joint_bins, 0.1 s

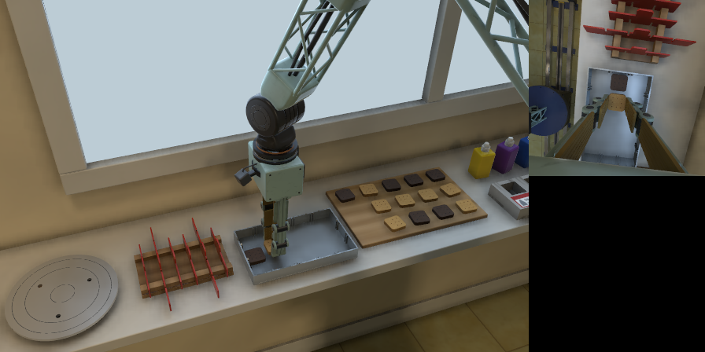R joints -29 42 110 1 27 -61, 665 357 49, 0 1 -100, 100 -1 0, 41. Torso joints 107. Camera -145 655 873, 76 -26 -60, -33 -94 -1

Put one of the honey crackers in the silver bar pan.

128 129 128 128 127 128 56 128
